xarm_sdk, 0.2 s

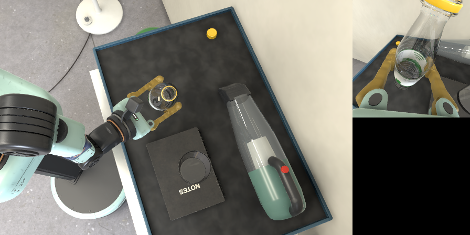R 328 287 1114, 34 89 -31, 84 -43 -32, 59. Camera 449 81 1750, -11 25 -96, 90 43 1
arm.set_servo_cartesian([328.3, 287.4, 1114.1, -133.7, -63.4, 19.6])
arm.set_gripper_position(500)

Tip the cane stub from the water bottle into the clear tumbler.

arm.set_servo_cartesian([337.9, 289.1, 1115.1, -123.5, -58.0, 4.7])
arm.set_gripper_position(417)
